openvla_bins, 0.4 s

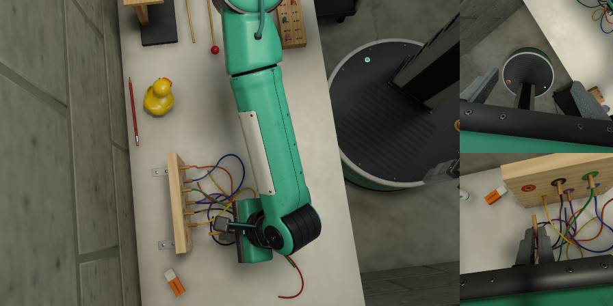R -9 159 821, -51 20 83, -11 -98 17, 7. L 316 68 535, 1 17 99, -79 -61 11, 110. Camera 964, -1 -17 -99

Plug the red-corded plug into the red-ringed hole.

108 131 130 128 128 127 1 128 128 128 128 128 128 255
